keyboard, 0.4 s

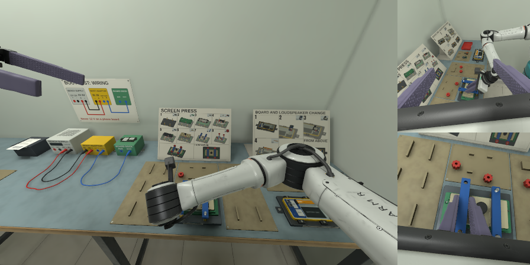R -59 434 328, 3 76 65, 100 0 -4, 21. L -268 35 269, 89 38 24, 27 -3 -96, 128. Base. Camera 506, 0 48 88, 100 0 0

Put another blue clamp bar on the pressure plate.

R> f14 s1 x5
